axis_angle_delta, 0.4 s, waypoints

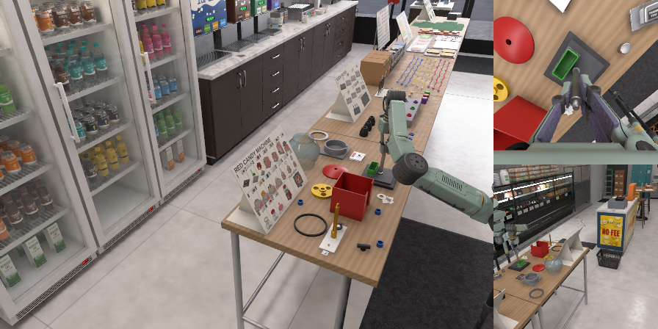R 690 -250 161, 1 -1 -100, -82 -57 -1, 14. Base. Camera 503 1302 998, 43 -73 -53, -87 -49 -3

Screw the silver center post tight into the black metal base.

position: -0.2 0.2 -0.1; rotation: 0.02 0.00 -1.00 50.8; gripper: 0.6
base: 0.0 0.0 0.0
